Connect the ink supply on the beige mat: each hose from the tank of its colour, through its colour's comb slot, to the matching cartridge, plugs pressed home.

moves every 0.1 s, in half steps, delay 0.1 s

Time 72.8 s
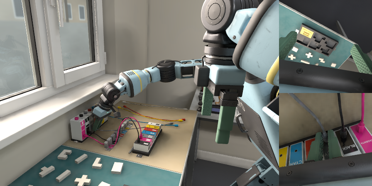C518 R444625478459591501467486407011e534557509 L539551344500600500493500400110e579528287

R481500506
R479500507
R483500505
R485498505
hold
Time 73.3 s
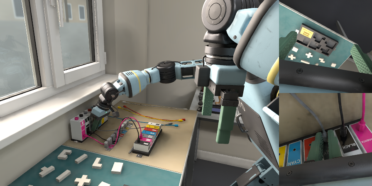C518 R443625479460592501467487407011e534557507 L539551344500600500493500400110e579528287

hold
R488498503
R494498502
R498498501
R502498499500500504511
hold
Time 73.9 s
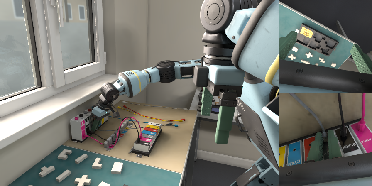C518 R443625479458591501467486407012e534557509 L539551344500600500493500400110e579528287

hold
hold
R502496499
R504474500
R514450503502502499500
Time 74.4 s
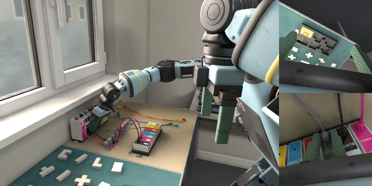C518 R443623478458591501467486407022e534555510 L539551344500600500493500400110e579528287

R540442511502510499500
R567448519502520499504
R588462527503538501500
R600474529504556500500
R600484529504568498500
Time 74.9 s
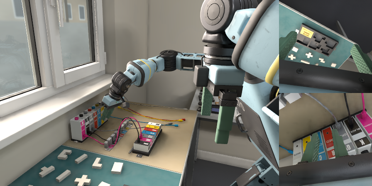C518 R459611483459590512448487416026e539545524 L539551344500600500493500400110e579528287

R593488528506572498500
R588494527506574498500
R585496524506574498500e499490498
R583498525505574496500e498492496
R580500524505574496500
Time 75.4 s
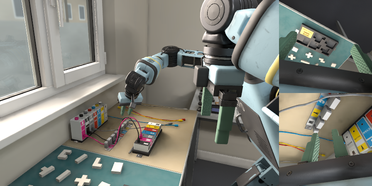C518 R486609490480590538404491472026e542540529 L539551344500600500493500400110e579528287

R578502525505574496500
R578506525504574494500
R580506524502572495500e511506519
R583508525502572495500e515492524
R584508527502572495500e521494533
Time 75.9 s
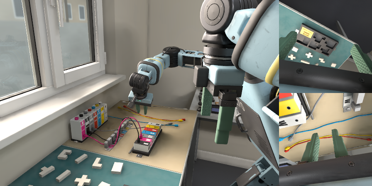C518 R507610497513589543408495539026e544541534 L539551344500600500493500400110e579528287

R585510526499574494500e531504546
R593516529499572494500
R599522532498572494500
R598532530498560496500
R588540527499542498500
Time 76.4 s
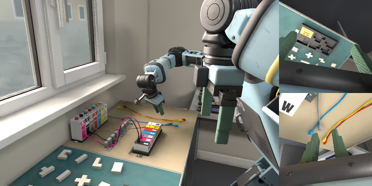C518 R532615505540589524450499587026e557545550 L539551344500600500493500400110e579528287

R565544520499524498500
R537540510499510498500
R515528504
hold
hold
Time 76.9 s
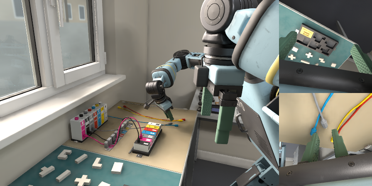C518 R542624508543588519460500592026e563549555 L539551344500600500493500400110e579528287

hold
R497526499500498500493
R496550500
R498542501500498500500
R498518501e493500494
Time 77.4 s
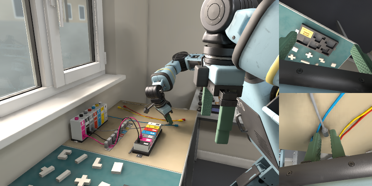C518 R542630508543588519459500591019e562552554 L539551344500600500493500400110e579528287

R500506500e497496497
hold
hold
R500504500500500500481
hold
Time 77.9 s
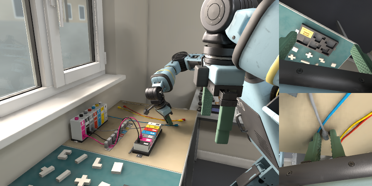C518 R542631508543588519459500591019e561552553 L539551344500600500493500400110e579528287

hold
hold
hold
hold
hold
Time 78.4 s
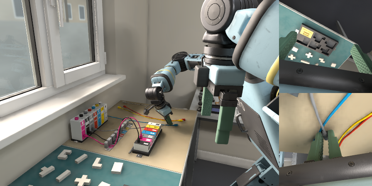C518 R542631507543588519459500591012e561552553 L539551344500600500493500400110e579528287

hold
hold
hold
R489472500
R479440492
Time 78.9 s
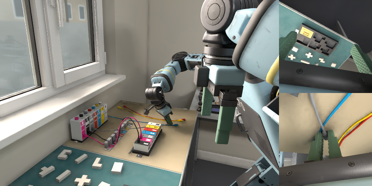C518 R541629507543588519459500591012e561551553 L539551344500600500493500400110e579528287

R473418468
R472412445499500503500
R470418421494506511500e466458467
R476432408491514524500
R479446407485522541500
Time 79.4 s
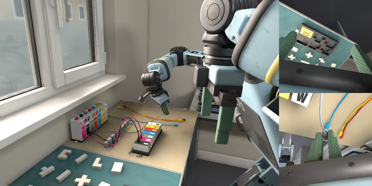C518 R534609494537591516462500592012e556543549 L539551344500600500493500400110e579528287

R479460411481526556500
R480474419482528564500
R481484421485530565500
R479494422489530566500
R476498425492530567500
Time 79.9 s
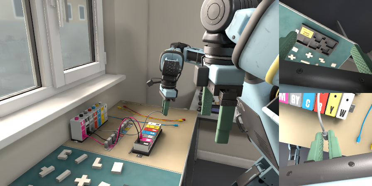C518 R529600470486599500487499599012e554537547 L539551344500600500493500400110e579528287

R466506432496530567500e439506420
R452512444498530566500e436512403
R435518469502530565500
R424524496505530563500
R429532513509526555500e470524430
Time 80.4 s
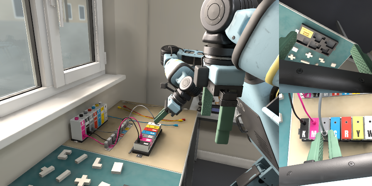C518 R514604457429569513518500598012e538542522 L539551344500600500493500400110e579529287

R442536516508520544500e478516438
R464532511507512527500e487524455
R486530508506506513500e494528476
R498518505502504506500e497516488
R499508503
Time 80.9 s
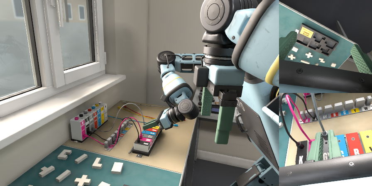C518 R506612459417550524528501596012e534547512 L539551344500600500493500400110e579528287

hold
hold
hold
hold
hold
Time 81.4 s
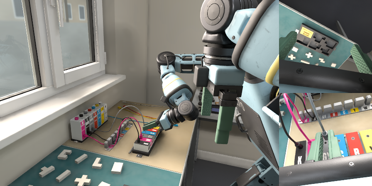C518 R506612459417550525529501596012e534547512 L539551344500600500493500400110e579528287

hold
hold
hold
hold
hold
R499506492
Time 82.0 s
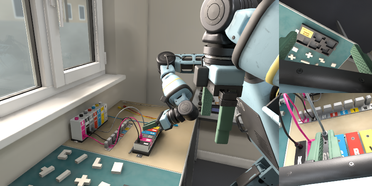C518 R506612459417550525529501596012e534547512 L539551344500600500493500400110e579528287

R496514486499500503500
R496520491
R499522498
R500518500
R502514499
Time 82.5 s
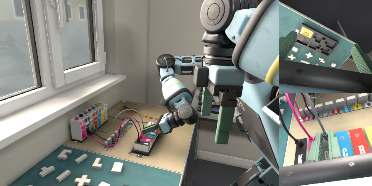C518 R505617458416549525529501596012e534551509 L539551344500600500493500400110e579528287

hold
hold
hold
R500512500
R500514500
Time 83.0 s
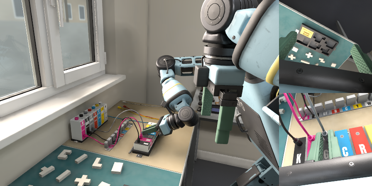C518 R505617458416548525529501596012e534552509 L539551344500600500493500400110e579528287

R500518500
R500522500
R500520500
hold
hold
R500510500
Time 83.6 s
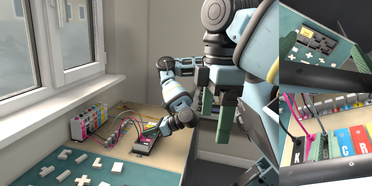C518 R505618458416547525529502596012e534553508 L539551344500600500493500400110e579528287

R500506500
R500502500
R500498500500498496510
R500496500499498498508
hold
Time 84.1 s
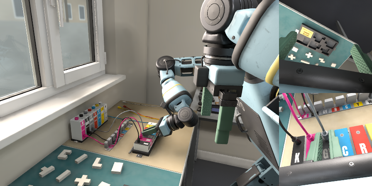C518 R505618458416549524528501596022e534552509 L539551344500600500493500400110e579528287

hold
R504496498e498490494
R515478495e493462479
R525454492501500497500e494446481
R511426495497502484500e505430517
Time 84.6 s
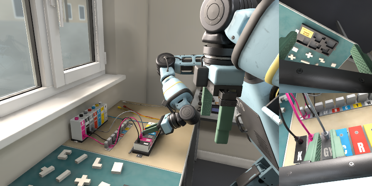C518 R508613457417550524528501596020e533546507 L539551344500600500493500400110e579528287

R488408503491504469510
R466406512487504455500
R453416516485504445500
R437430516482504438500
R427448518482502438500
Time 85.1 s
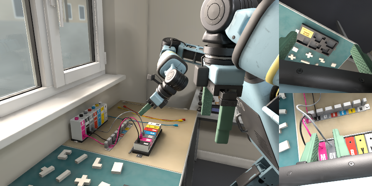C518 R498590459446582518532500595030e541528524 L539551344500600500493500400110e579528287

R424478522481502445500
R427502523483502451500
R431520521485500456500
R436530519487500464500
R441538519490502472500
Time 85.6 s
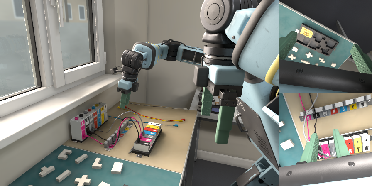C518 R479590465487599504533500594030e538534520 L539551344500600500493500400110e579528287

R451536517495502483500
R462530514
R480516509
R493506503
hold
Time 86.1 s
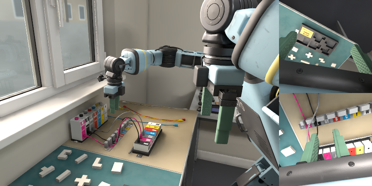C518 R470596468495600501534500594030e535539514 L539551344500600500493500400110e579528287

hold
R492516471498522494500
R482532443495544489500
R482546438495544489500
R486552454497536493500
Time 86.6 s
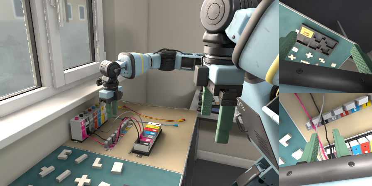C518 R467602459501600499555500584030e532543501 L539551344500600500493500400110e579528287

R494556476498520496500
R501552491500506500470
R502534499
R500512500
hold
